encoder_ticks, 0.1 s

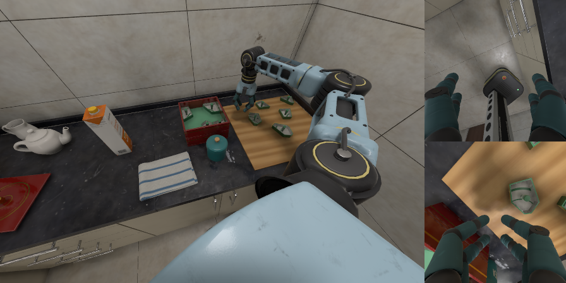R joints 83 80 -84 80 -91 89 -27, 448 -531 859, -1 1 -100, -89 -45 0, 17, tips 19 -17 131, 19 17 131, -19 17 131, -19 -17 131. L joints 115 109 -97 133 -84 108 -23, 289 406 940, 0 0 -100, 67 -74 0, 112, tips 19 66 131, 19 -66 131, -19 -66 131, -19 66 131. Torso joints 606. Base. Head -40 52. Camera 110 -49 1300, 47 -40 -78, -64 -77 0
2989,2960,1093,2954,1016,3060,1740,17,19,-17,131,19,17,131,-19,17,131,-19,-17,131,3358,3290,947,3563,1091,3275,1791,112,19,66,131,19,-66,131,-19,-66,131,-19,66,131,606,0,0,2048,1592,2635

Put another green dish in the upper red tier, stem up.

2937,3048,1071,2964,1036,2989,1615,18,19,-16,130,19,17,131,-19,16,131,-19,-16,131,3358,3290,947,3562,1090,3274,1791,112,19,66,131,19,-66,131,-19,-66,131,-19,66,131,606,0,0,2048,1593,2635
